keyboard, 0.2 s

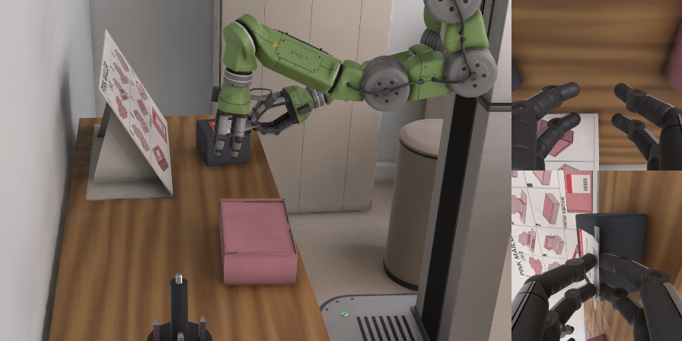R 25 783 1844, -90 35 -25, 33 94 9, 0, tips 18 -7 147, 18 9 147, -18 7 147, -18 -9 147. L -41 743 1605, -14 99 -1, 8 0 -100, 35, tips 19 25 147, 18 -26 147, -18 -26 147, -18 25 146. Base. Camera 866, 1 45 90, 100 -3 0

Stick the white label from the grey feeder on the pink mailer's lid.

R> r15 thumb 0 6 -2 index 0 -9 -3 middle 0 -7 -2 ring 0 3 -2
